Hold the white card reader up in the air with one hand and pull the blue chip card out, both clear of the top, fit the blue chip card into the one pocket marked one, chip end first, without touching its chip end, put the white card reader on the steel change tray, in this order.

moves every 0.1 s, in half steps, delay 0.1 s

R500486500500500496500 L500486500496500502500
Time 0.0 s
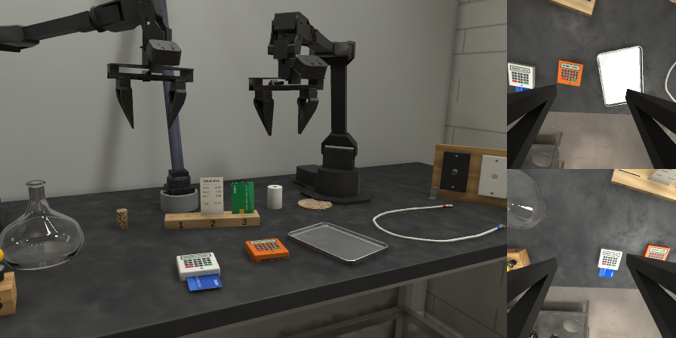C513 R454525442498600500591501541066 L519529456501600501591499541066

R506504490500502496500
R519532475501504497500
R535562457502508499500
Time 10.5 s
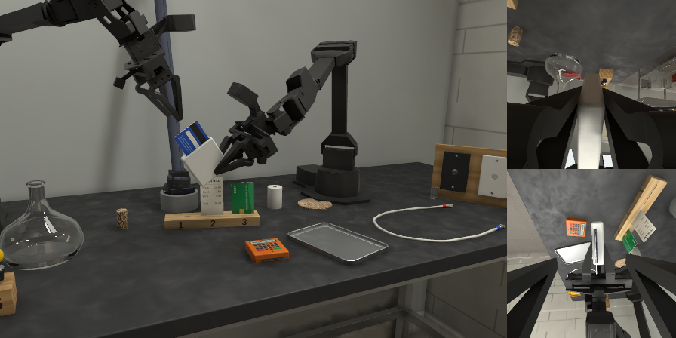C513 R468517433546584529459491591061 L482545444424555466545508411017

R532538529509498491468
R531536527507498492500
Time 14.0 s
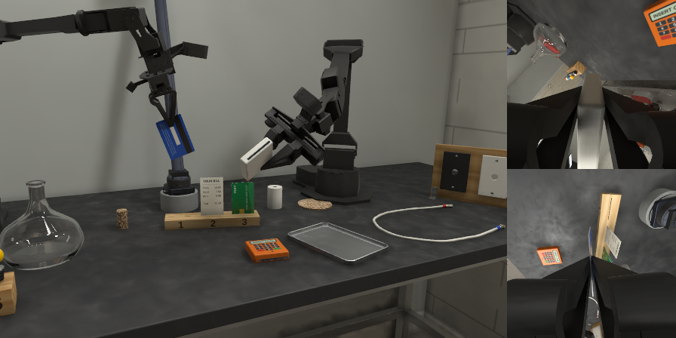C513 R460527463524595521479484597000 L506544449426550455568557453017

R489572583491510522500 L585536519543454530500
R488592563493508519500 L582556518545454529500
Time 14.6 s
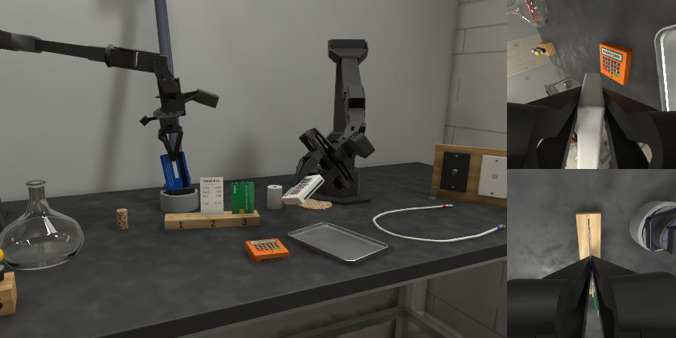C513 R457550477509598515487486598000 L527559454434553448559580507017

R498550501501500497500 L572574517539460526500
L558558514531466523500
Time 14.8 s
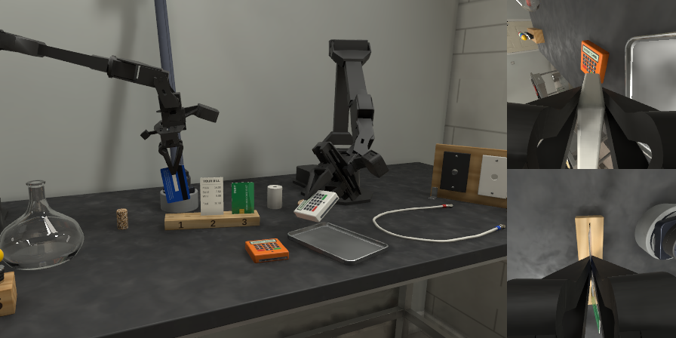C513 R457556477508599515487486598000 L533567456436555446551582525017

R501506502 L536536510519478516500
hold
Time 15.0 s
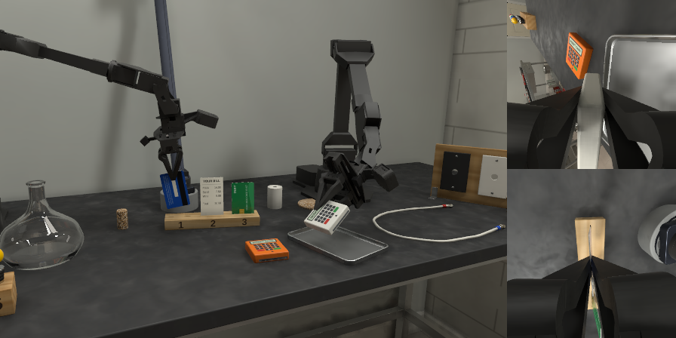C513 R457558477509599515487486598000 L538572457438557446544582536017

L504502500
hold
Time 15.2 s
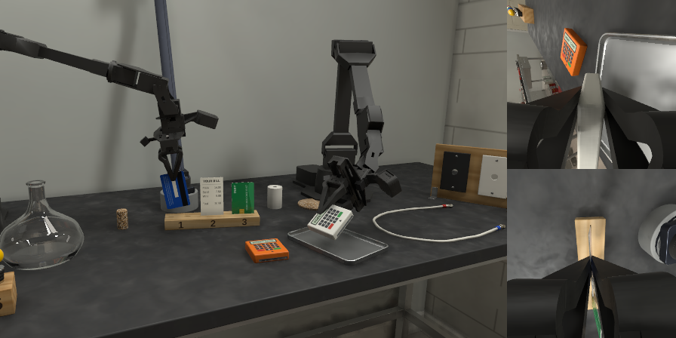C513 R457559477509598515487486598000 L539573457439557445541582539017

hold
R511498504502504499500
R518504505501508502500
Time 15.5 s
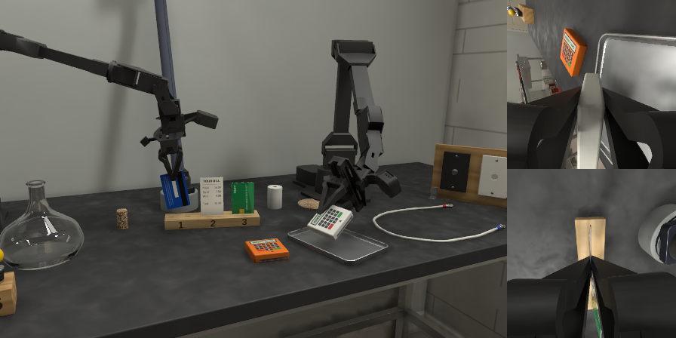C513 R457559477509598515487486598000 L539573457438557445541582540017

R518512505501508502500
R514514507500506500500
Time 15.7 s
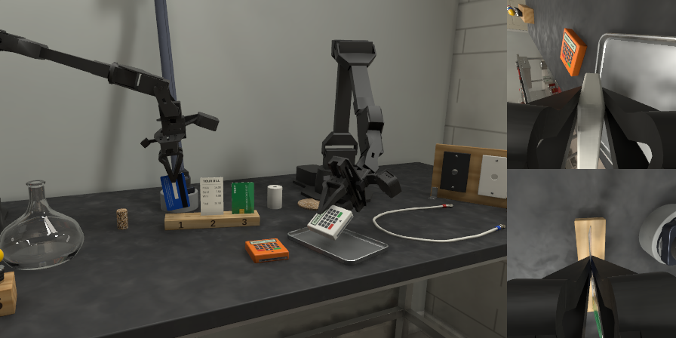C513 R457560477508599515489486598000 L539573457438557445541582540017

R509508505
R509500505501502497500
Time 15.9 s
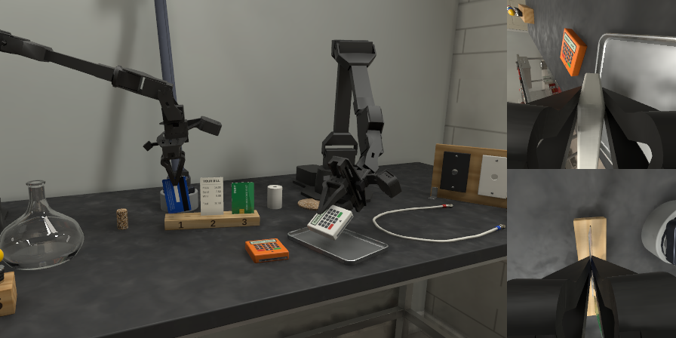C513 R458562477506599514491486599000 L539573457438557445541582540017

hold
hold
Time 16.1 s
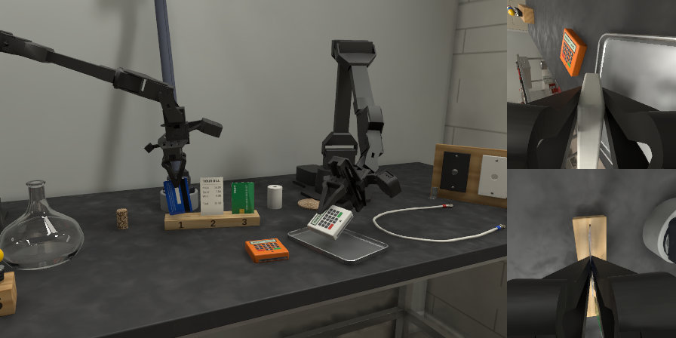C513 R458563478507599514492486599000 L539573457438557445541582540017

R509488505502498495500
R513486505
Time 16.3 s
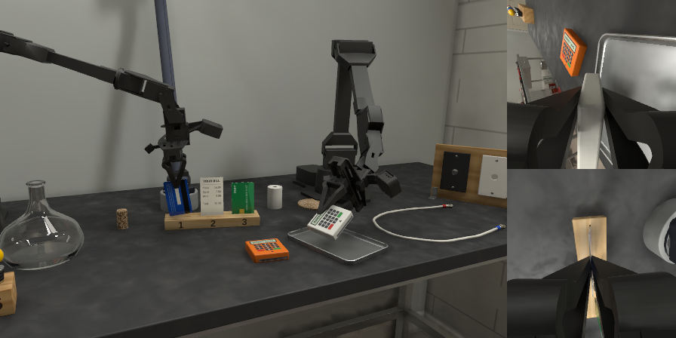C513 R458563478506599514492486599000 L539573457438557445541582540017

R511490504
R508498503501498497500
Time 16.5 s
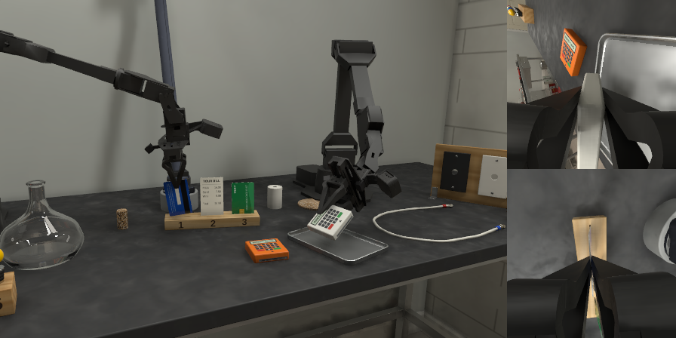C513 R458563478507599514491486599000 L539573457438557445541582540017

R506500504
R506502504
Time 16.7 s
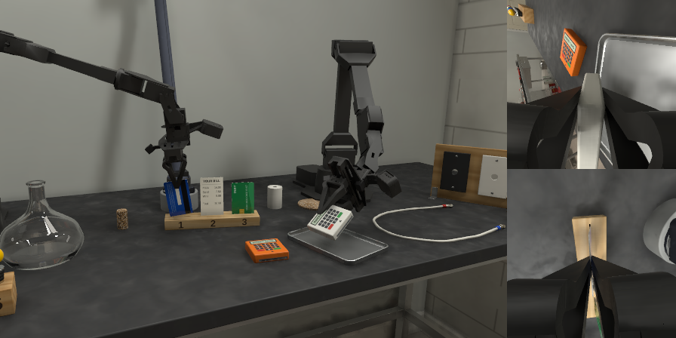C513 R459563478507599515491486599000 L539573457438557445541582540017

hold
R504496505
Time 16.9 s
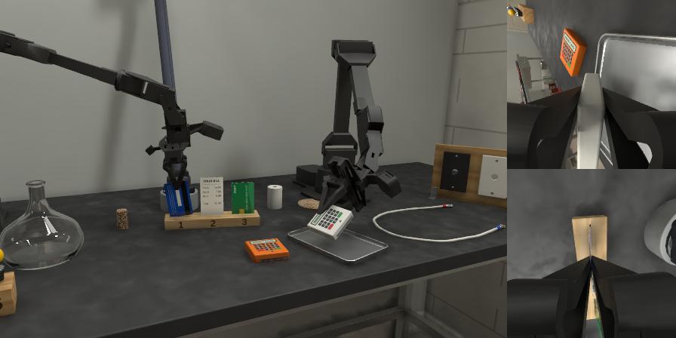C513 R459564478506599514491486599000 L539573457438557445541582540017

hold
hold
R499494503500500500500
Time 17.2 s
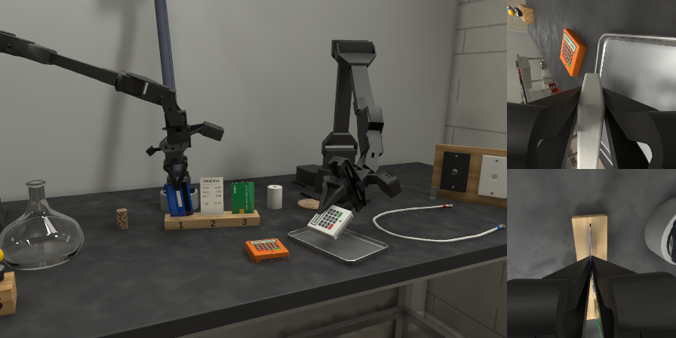C513 R459565478507599514491486599000 L539573457438557445541582540017

R496494502497500504500
R501492502496500506500
R511490504497500508500
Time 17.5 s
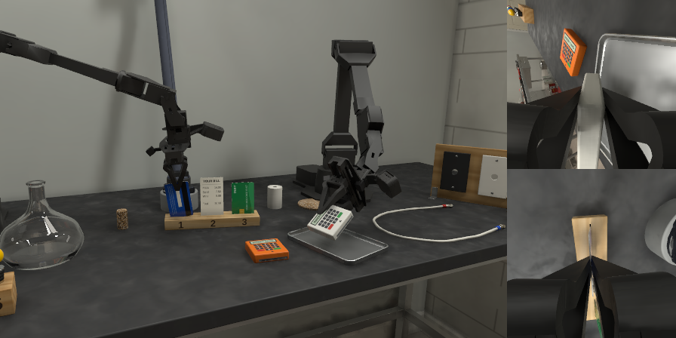C513 R459565478506599514491486599000 L539573457438557445541582540017

R518490505498500510500
R519494507497500512500
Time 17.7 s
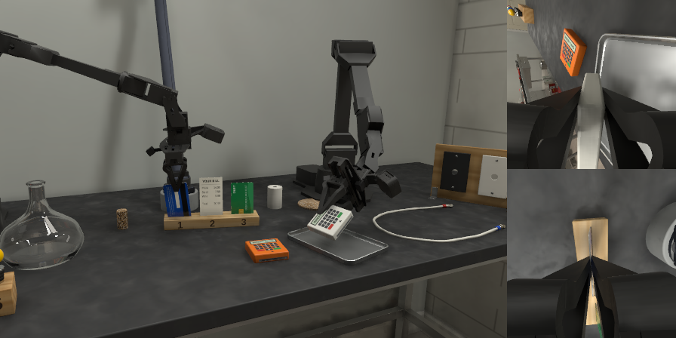C513 R458565478502599513492487599000 L539573457438557445541582540017

R516496506498498510500
R514498507499498507500
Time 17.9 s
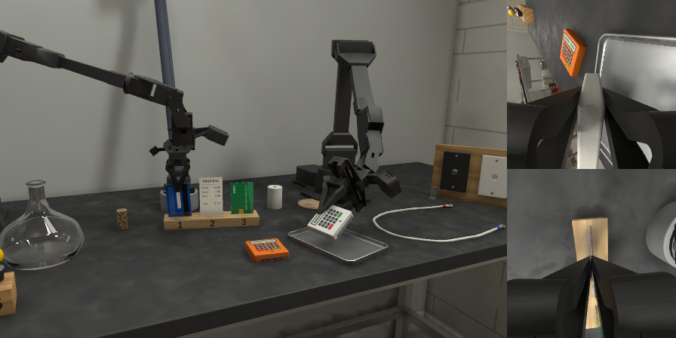C513 R459566478498599512492488599000 L539573457438557445541582540017

R514496507
R514494507501500497500
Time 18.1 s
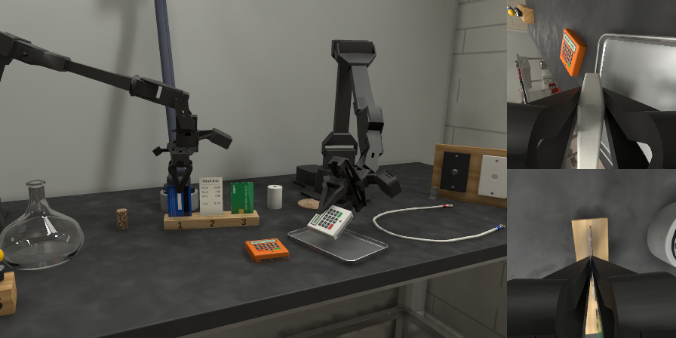C513 R460567478494599512492488599000 L539573457438557445541582540017

R513492505
hold
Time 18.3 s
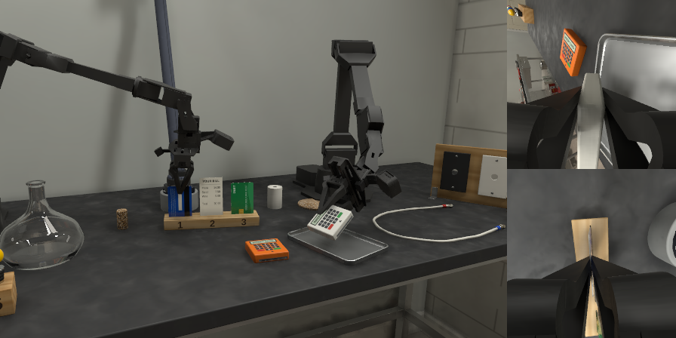C513 R460567478493599512492488599000 L539573457438557445541582540017

hold
hold
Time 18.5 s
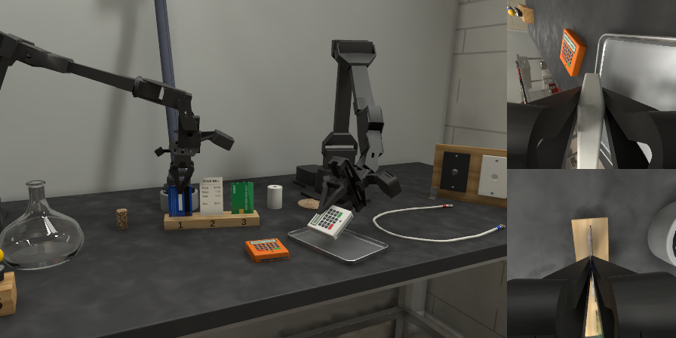C513 R460567478493599512492488599000 L539573457438557445541582540017

R512492506500500496523
hold
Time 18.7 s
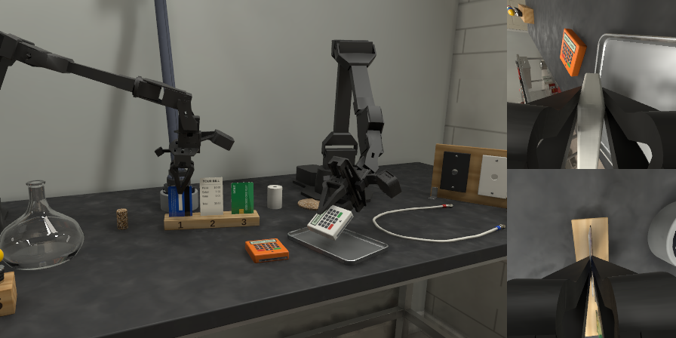C513 R460567478493599512492488599000 L539573457438557445541582540017

hold
hold
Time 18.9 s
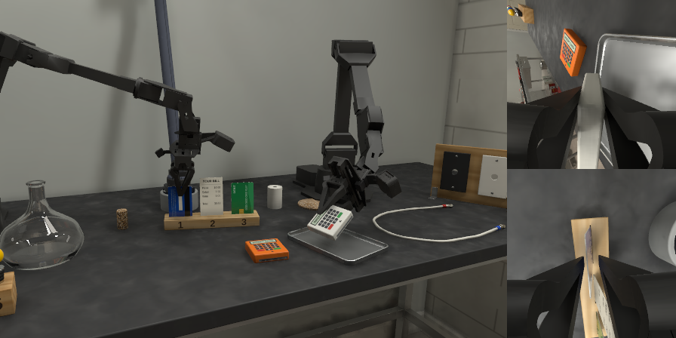C513 R460568479493599511492488599019 L539573457438557445541582540017

hold
hold
R508462503501500493508
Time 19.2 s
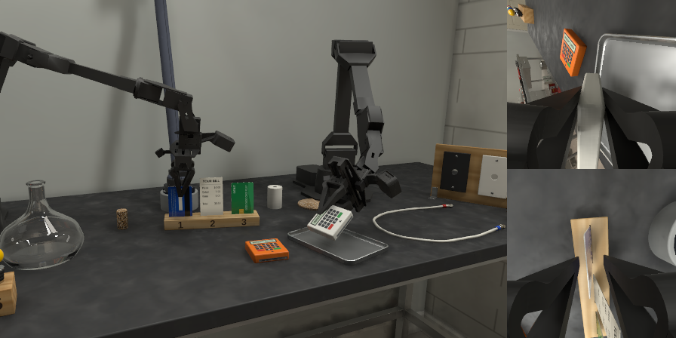C513 R460568479493599511492488599023 L539573458438557445541582540017

R506420504500500491500
R495380503500502491523 L503500488496502500500
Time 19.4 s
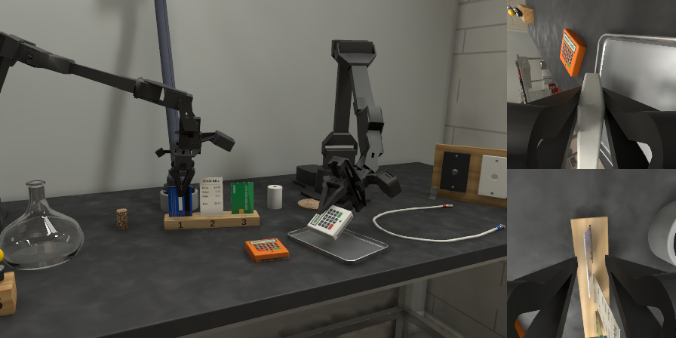C513 R460567479493599511492488599031 L539573458438557445541582540017

R478352500 L503512474488506499500
R461358497501500488523 L506518466486508498500
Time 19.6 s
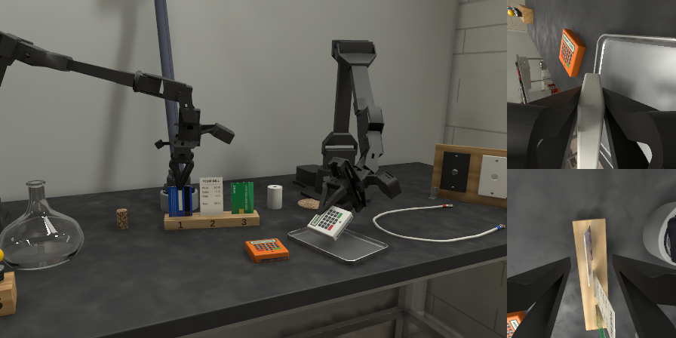C513 R460560479492599511493489599044 L539574458438557446541582540017

R452386492500500491500 L507516468487506500500
R458418491501500493500 L506512480
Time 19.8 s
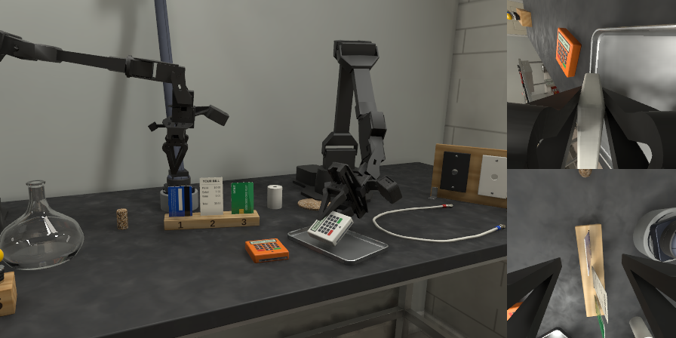C513 R456551478494599511493489599062 L540577456437556446543583535017

R469450495 L503510492496500502500
R483468497 L501506497
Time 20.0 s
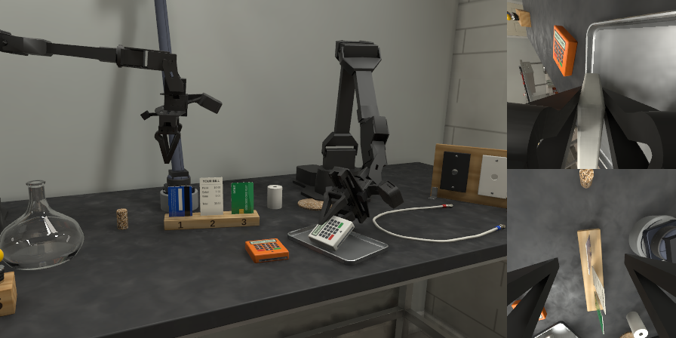C513 R453546477494599511493489599063 L540579455437555446543583534017

L499504498
L500504500500500500500
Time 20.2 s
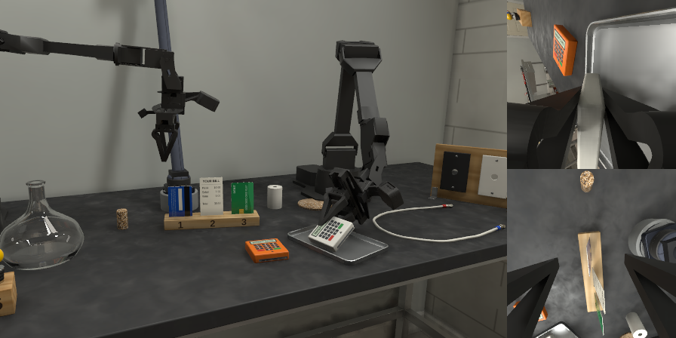C513 R452545477494599511493489599063 L540579455436554445543584534017

hold
hold
L501504502502500499519
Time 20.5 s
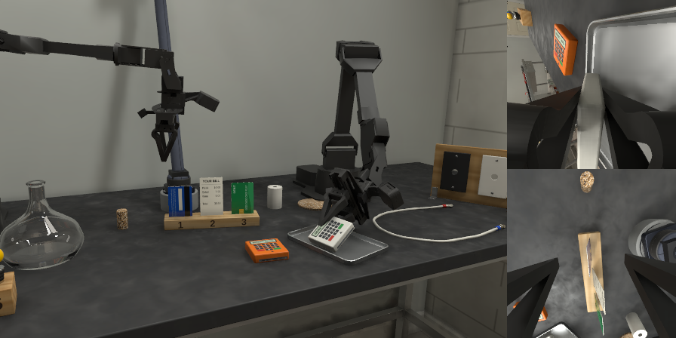C513 R452545477494599511493489599063 L540579454436554445542584534017

hold
hold
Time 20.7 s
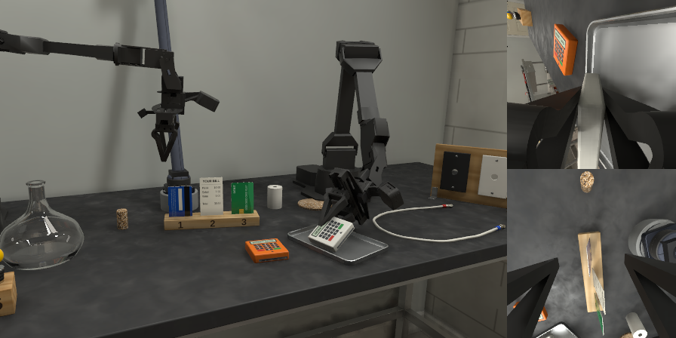C513 R452545477494599511493489599063 L540579455436554445543584534021

hold
hold
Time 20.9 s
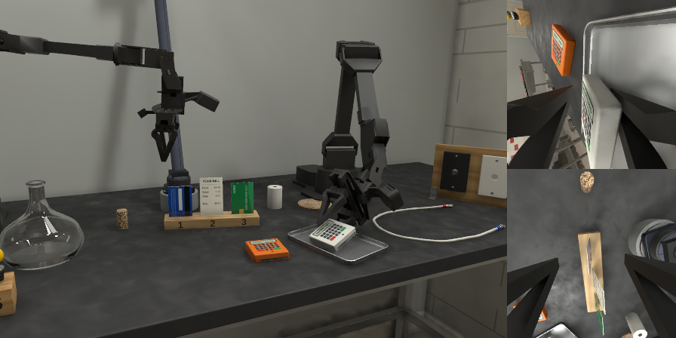C513 R452545477494599511493489599063 L540580455437555446543584535036

hold
L500492496499500498506
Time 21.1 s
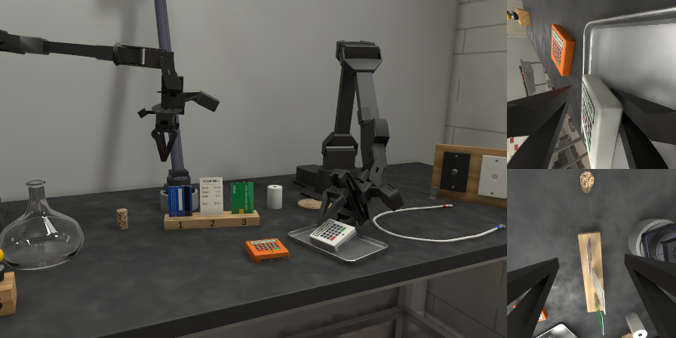C513 R452545477494599511493489599063 L540580455437555446543584535036

L504480489500500491500
L507474488502500486504
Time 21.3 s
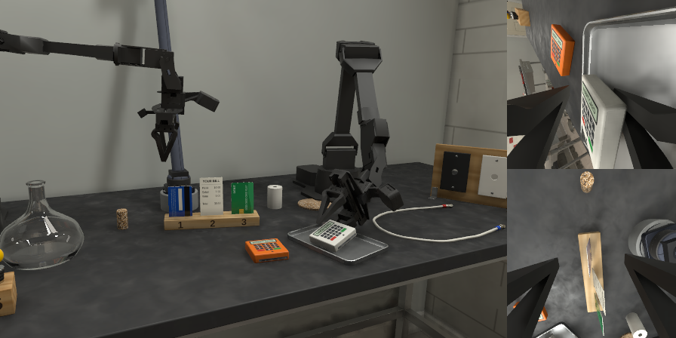C513 R452545477494599511493489599063 L540580455437556446543583536042

L509468487503502479500
L514470493506502475500
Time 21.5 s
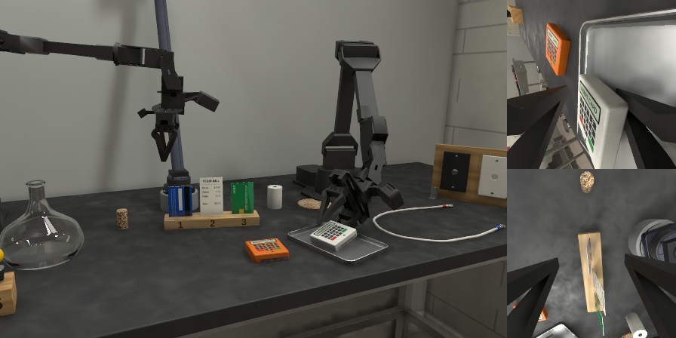C513 R452545477494599511493489599063 L541580455439560448546580539045

L520478499509502473500
L523480502509502472504
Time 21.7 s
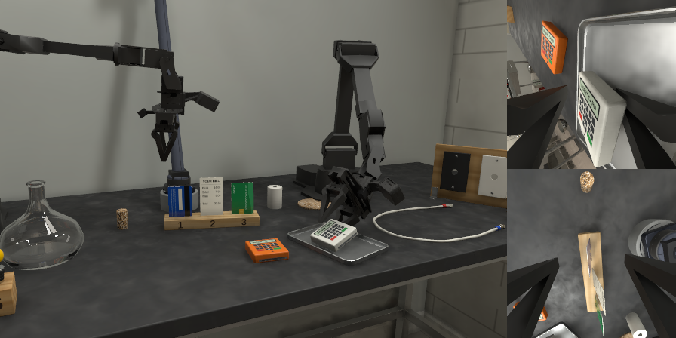C513 R452545477494599511493489599063 L542579456443566451550575543045

L526480503507504472500
L527476505504504476504
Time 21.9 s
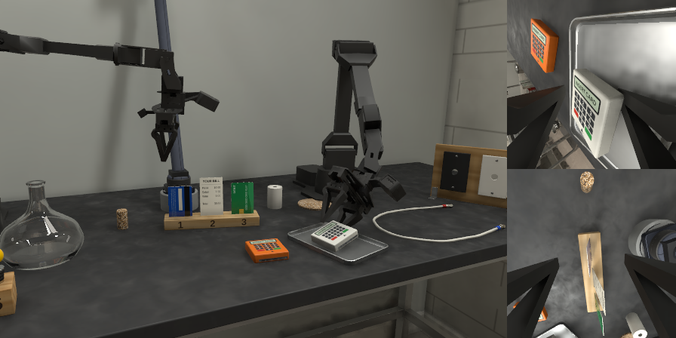C513 R452545477494599511493489599063 L544580457448572454555569547049

L528472507502504481500
L530454508498502487506
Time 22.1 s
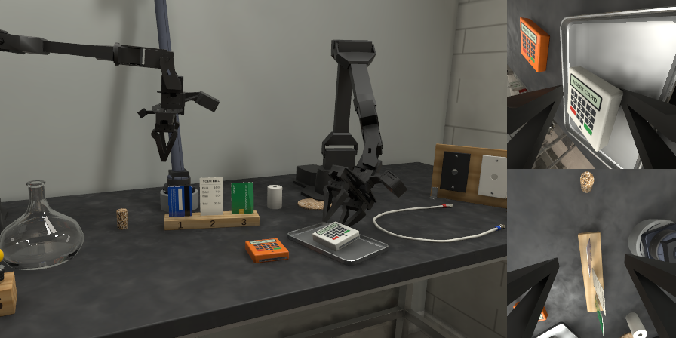C513 R452545477494599511493489599063 L546579459452577458559564549053

L535432508
L536406511494500496506
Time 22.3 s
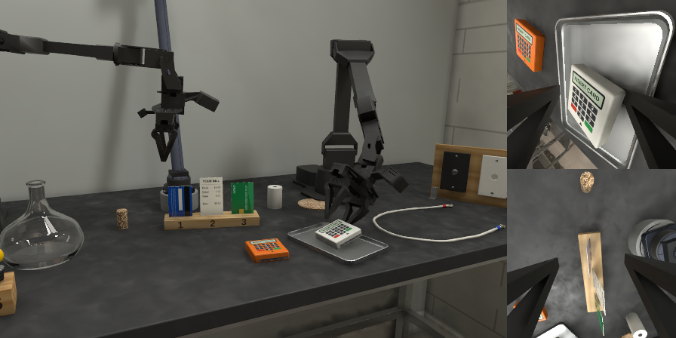C513 R452545477494599511493489599063 L548578460454579459561561550060

L533388513
L528394511494502496500
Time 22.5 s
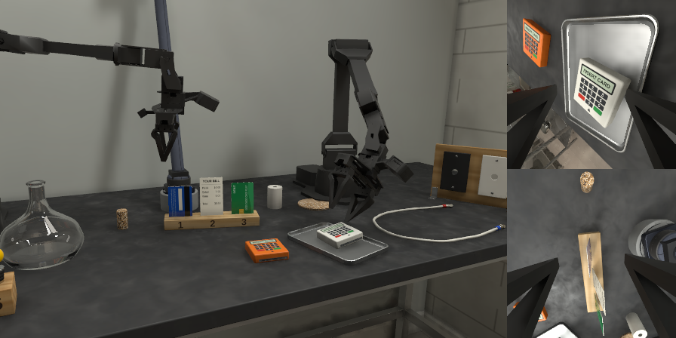C513 R452545477494599511493489599063 L550572462455579459561561550066

L518424505
hold
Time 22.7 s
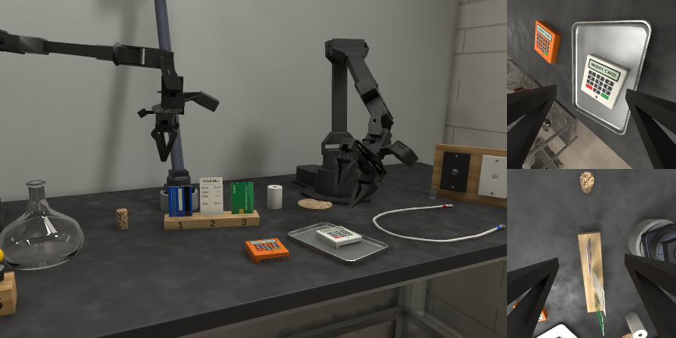C513 R452545477494599511493489599063 L552564463455579459561561550066

hold
hold
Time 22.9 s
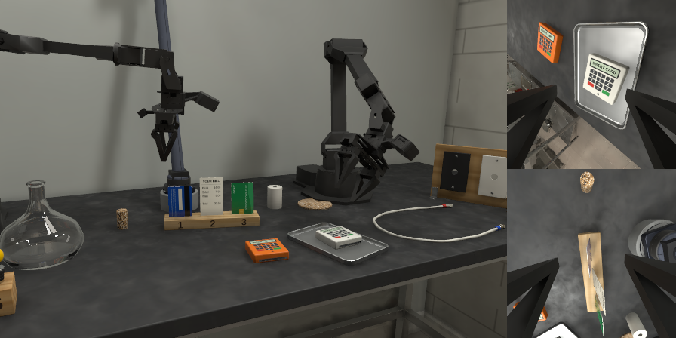C513 R452545477494599511493489599063 L553563464455580460563560550066

hold
hold
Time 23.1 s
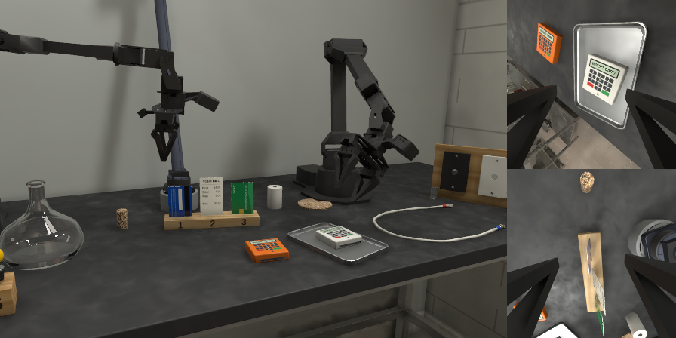C513 R452545477494599511493489599063 L553563464455580460563560550066

hold
hold
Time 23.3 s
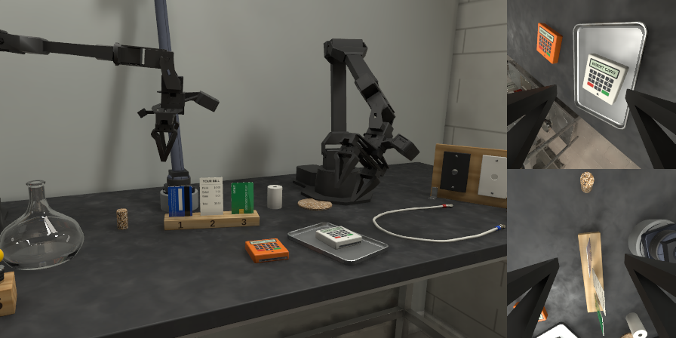C513 R452545477494599511493489599063 L553563464455580460563560550066

hold
hold
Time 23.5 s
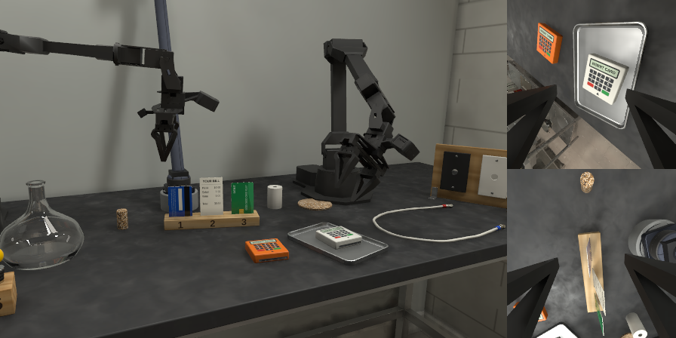C513 R452545477494599511493489599063 L553563464455580460563560550066

hold
hold
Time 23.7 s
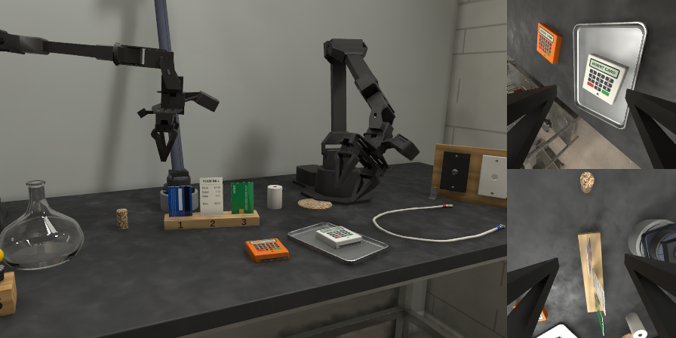C513 R452545477494599511493489599063 L553563464455580460563560550066

done
